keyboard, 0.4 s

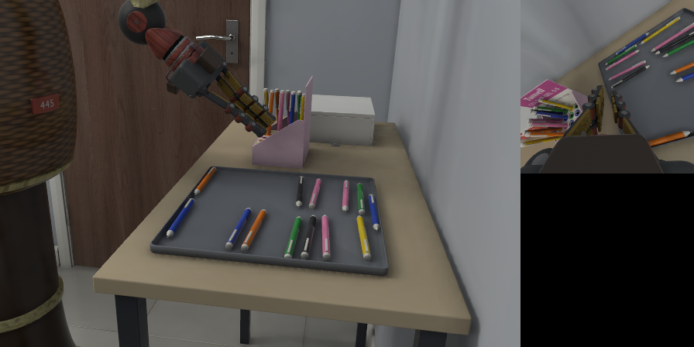R 3 229 914, 76 65 0, -37 43 -82, 14. Base. Camera 347, 1 34 94, 100 -2 0

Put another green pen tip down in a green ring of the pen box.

> d10 f9 s75 i8 e17 j13
